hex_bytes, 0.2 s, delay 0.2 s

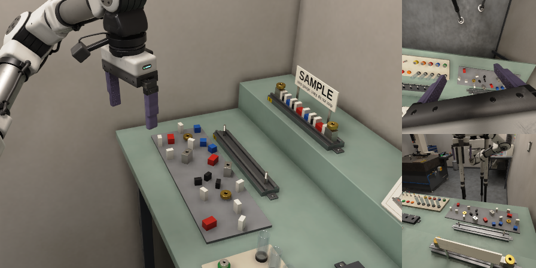R -126 404 750, 0 100 0, -67 0 74, 110. Base. Camera 751, 1 52 85, 100 -1 0

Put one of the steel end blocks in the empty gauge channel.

800800800800800800000A5A7CB800
